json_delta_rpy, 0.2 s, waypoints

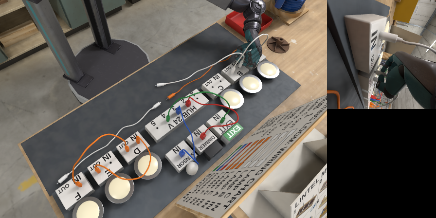R 833 -88 60, -32 -83 -46, 93 -37 2, 0, tips 16 37 104, 19 57 104, 7 34 82, -8 30 74, -18 31 67. Base. Camera 847 -764 769, -22 43 -87, 88 48 1

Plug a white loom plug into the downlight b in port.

{"arm": {"position": {"x": -1.0, "y": -1.4, "z": -6.5}, "rotation": {"roll": 0.0, "pitch": 0.1, "yaw": 0.0}, "grip": 0.01, "thumb": {"thumb_x": 3.5, "thumb_y": 19.5, "thumb_z": -13.0}, "index": {"index_x": 4.0, "index_y": -17.0, "index_z": -13.1}, "middle": {"middle_x": 0.0, "middle_y": -0.9, "middle_z": -4.5}, "ring": {"ring_x": 0.2, "ring_y": -0.5, "ring_z": -3.7}, "little": {"little_x": 1.9, "little_y": -0.4, "little_z": -4.0}}}
